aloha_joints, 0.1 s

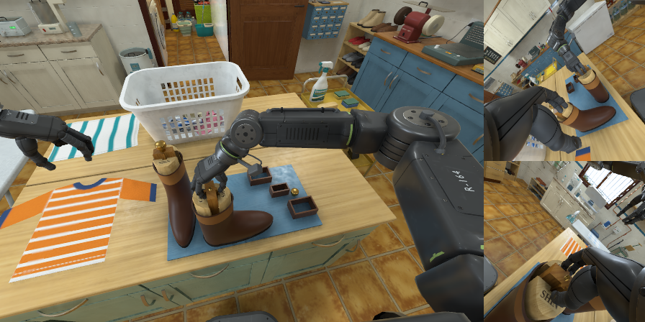R joints 86 28 -94 104 105 -51 -32, 420 44 283, -1 1 -100, -20 98 2, 30, tips 13 17 104, 21 60 105, 4 59 104, -8 36 47, -18 35 42. L joints 115 82 -101 107 122 -75 -43, 434 319 419, -1 0 -100, -37 93 0, 52, tips 13 -7 105, 20 -72 105, 6 -72 105, -8 -34 55, -18 -33 50. Torso joints 897. Base. Head -6 48. Camera 132 -6 715, 66 -7 -74, -10 -100 0
[2.014, 1.423, -1.769, 1.867, 2.135, -1.303, -0.747, 0.64, 0.013, -0.007, 0.105, 0.020, -0.072, 0.105, 0.006, -0.072, 0.105, -0.008, -0.034, 0.055, -0.018, -0.033, 0.050, 1.509, 0.486, -1.648, 1.816, 1.830, -0.895, -0.565, 0.37, 0.013, 0.017, 0.104, 0.021, 0.060, 0.105, 0.004, 0.059, 0.104, -0.008, 0.036, 0.047, -0.018, 0.035, 0.042, 0.897, 0.000, 0.000, 0.000, -0.099, 0.837]

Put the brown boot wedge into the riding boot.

[2.014, 1.424, -1.769, 1.866, 2.135, -1.303, -0.748, 0.65, 0.013, -0.007, 0.105, 0.020, -0.072, 0.105, 0.006, -0.072, 0.105, -0.008, -0.034, 0.055, -0.018, -0.033, 0.050, 1.508, 0.485, -1.649, 1.815, 1.829, -0.895, -0.564, 0.55, 0.013, 0.010, 0.104, 0.020, 0.070, 0.105, 0.005, 0.070, 0.105, -0.008, 0.036, 0.047, -0.018, 0.035, 0.043, 0.897, 0.000, 0.000, 0.000, -0.098, 0.837]
